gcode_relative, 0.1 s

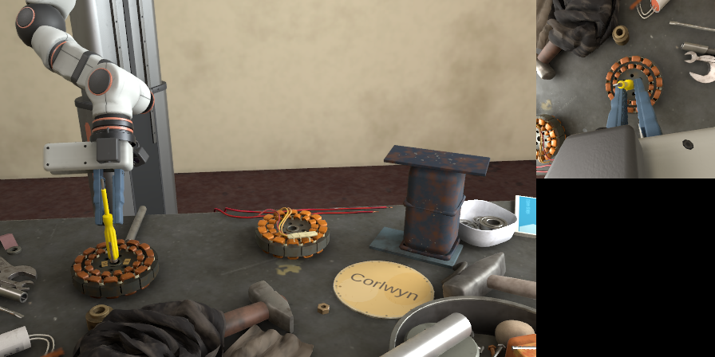R 363 -477 102, 34 -44 -83, -80 -60 -1, 14. Camera 999 -1002 509, -51 76 -40, 84 55 -2

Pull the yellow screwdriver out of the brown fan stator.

G91 G1 X0.0 Y0.0 Z0.0 A0.0 B0.0 C0.0 S0.0
